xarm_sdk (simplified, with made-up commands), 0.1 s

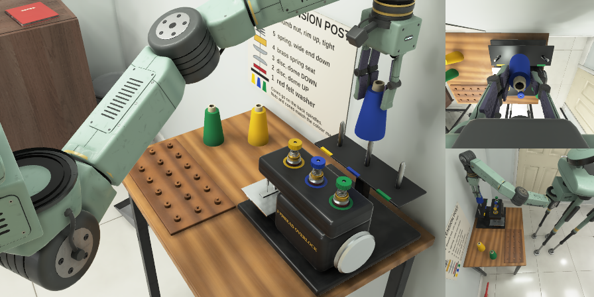R 826 -16 287, 0 0 -100, -2 -100 0, 40. Base. Camera 220 -506 715, 40 70 -59, 85 -52 -3
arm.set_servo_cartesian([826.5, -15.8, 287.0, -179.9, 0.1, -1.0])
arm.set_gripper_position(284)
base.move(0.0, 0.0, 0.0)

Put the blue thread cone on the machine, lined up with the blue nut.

arm.set_servo_cartesian([830.3, -20.9, 278.0, -179.9, -0.2, -1.0])
arm.set_gripper_position(230)
base.move(0.0, 0.1, 0.0)
